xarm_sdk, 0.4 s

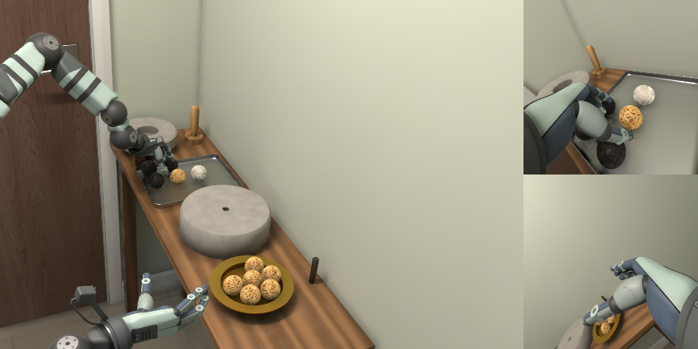R 515 -217 291, 32 95 5, 95 -31 -3, 81, tips 13 -10 103, 18 89 104, 3 90 105, -11 90 102. L 488 537 65, 52 -4 -85, -17 -98 -6, 41, tips 12 -2 105, 12 -75 106, 5 -36 62, -8 -34 55. Base. Camera 520 -959 974, 14 84 -52, 99 -10 9
right.set_servo_cartesian([514.7, -216.6, 290.6, -33.5, -86.7, -74.9])
right.set_gripper_position(850)
right.move_thumb(12.5, -10.3, 103.3)
right.move_index(17.8, 89.0, 104.3)
right.move_middle(3.3, 89.6, 105.3)
right.move_ring(-10.6, 89.9, 102.2)
left.set_servo_cartesian([487.8, 537.0, 65.4, -176.0, -31.5, -12.0])
left.set_gripper_position(431)
left.move_thumb(12.5, -2.5, 104.8)
left.move_index(12.5, -75.4, 105.6)
left.move_middle(5.3, -36.4, 62.3)
left.move_ring(-8.2, -34.0, 55.5)
base.move(0.0, 0.0, 0.0)

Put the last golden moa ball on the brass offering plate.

right.set_servo_cartesian([514.8, -216.6, 290.6, -32.4, -86.7, -75.9])
left.set_servo_cartesian([502.7, 537.2, 44.7, -175.8, -31.9, -12.6])
left.set_gripper_position(377)
left.move_thumb(12.5, -5.5, 104.8)
left.move_index(12.5, -71.4, 105.5)
left.move_middle(5.4, -36.4, 62.4)
left.move_ring(-8.2, -34.0, 55.6)
base.move(0.0, 0.1, 0.0)
